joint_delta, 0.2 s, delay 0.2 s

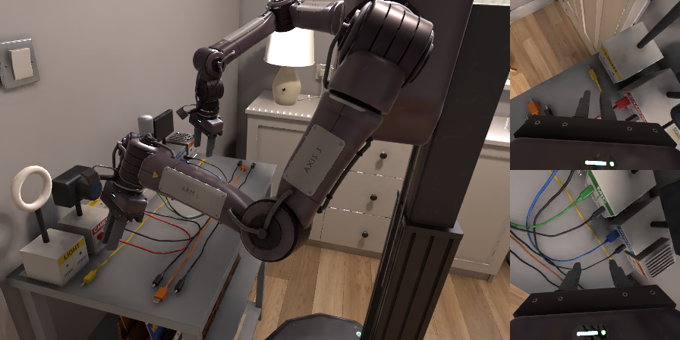R joints 93 39 -118 93 -64 -12 86, 522 -231 100, 17 -13 -98, 84 -50 21, 53. L joints 19 17 -20 87 -40 -93 111, 553 235 69, 24 35 -91, 82 -57 0, 18. Torso joints 784. Base. Camera 125 759 567, 19 -87 -45, -97 -24 5

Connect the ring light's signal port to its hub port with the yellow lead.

R474333407289395560315500 L526487508435604443590500 B500500500
